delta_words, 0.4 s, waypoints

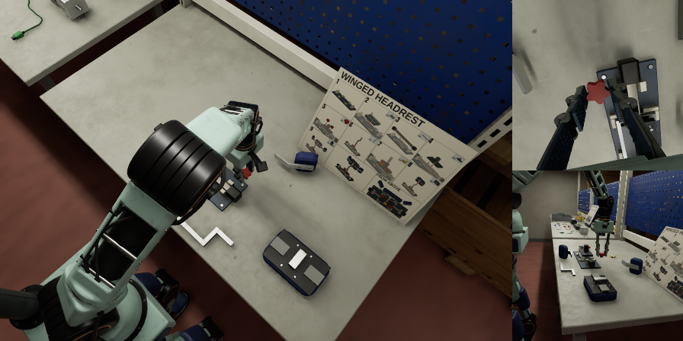R -29 884 428, 0 100 0, -65 0 -76, 33. Base. Camera 1830, 0 90 44, 100 0 0

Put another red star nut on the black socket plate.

R left 103 up 11 away 15 ccw 25 tipleft 1 close 33 B500500500
